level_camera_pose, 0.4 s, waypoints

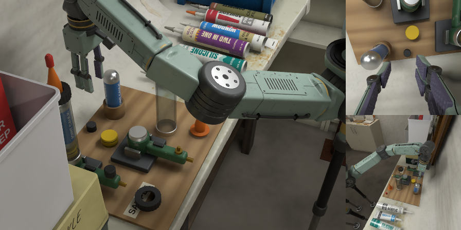R -191 700 913, 1 100 1, -52 1 -85, 44. Base. Camera 877, 0 67 74, 100 0 0
R452675478501600501448501415044 B500500500

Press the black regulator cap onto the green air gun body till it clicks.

R449701477500600500436500423044
